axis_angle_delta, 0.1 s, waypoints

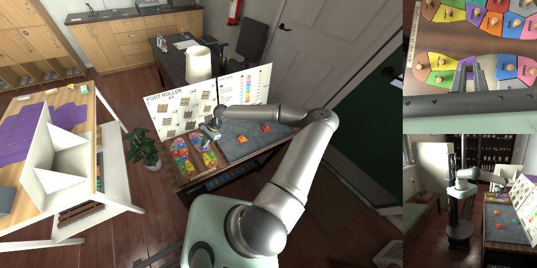R 402 220 74, -35 33 -88, 68 73 0, 11. Base. Head 10 54. Camera 5 162 732, 58 10 -81, 17 -99 0

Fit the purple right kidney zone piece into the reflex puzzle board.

position: 0.0 0.0 -1.8; rotation: 0.00 -0.02 -1.00 0.9; gripper: 0.0
base: 0.0 0.0 0.0
head: -0.6 0.0
